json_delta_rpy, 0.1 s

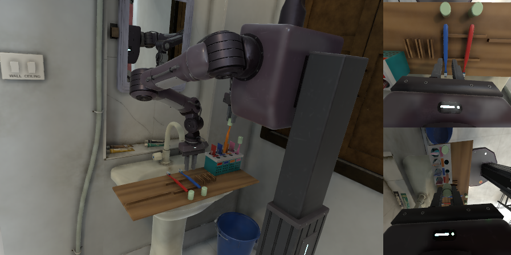R 395 -181 293, 0 4 -100, -100 3 0, 22. L 386 40 88, 0 -3 -100, 10 99 -3, 23. Base. Camera -432 693 623, 75 -58 -31, -58 -81 11

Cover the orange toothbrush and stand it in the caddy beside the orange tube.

{"right": {"position": {"x": -0.9, "y": -9.3, "z": -1.0}, "grip": 0.00}, "left": {"position": {"x": -0.6, "y": -2.2, "z": -2.0}, "rotation": {"roll": -0.1, "pitch": 0.1, "yaw": 0.7}}}
